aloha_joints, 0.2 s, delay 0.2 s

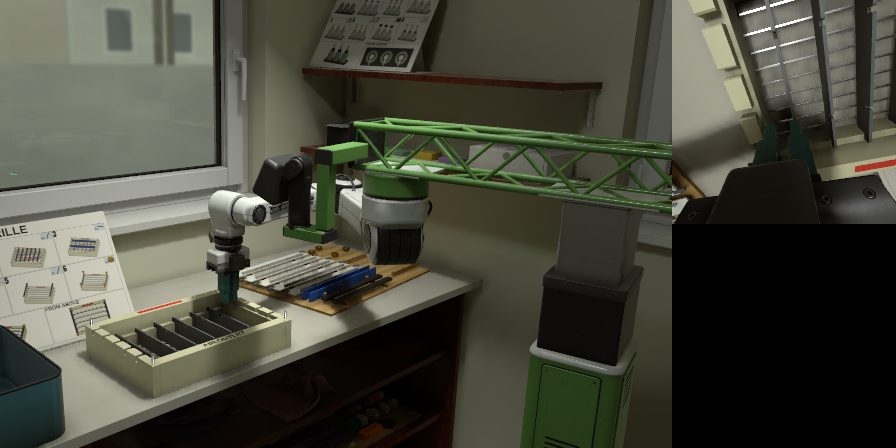R joints 47 92 -87 134 93 -90 -79, 731 79 88, 0 0 -100, 25 97 0, 14. Torso joints 269. Base. Camera -322 1280 678, 51 -82 -25, -84 -54 3
[0.820, 1.607, -1.517, 2.337, 1.630, -1.579, -1.374, 0.15, 0.269, 0.000, 0.000, 0.000]

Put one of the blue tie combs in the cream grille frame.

[1.036, 1.648, -1.458, 2.369, 1.699, -1.590, -1.269, 0.15, 0.269, 0.000, 0.000, 0.000]
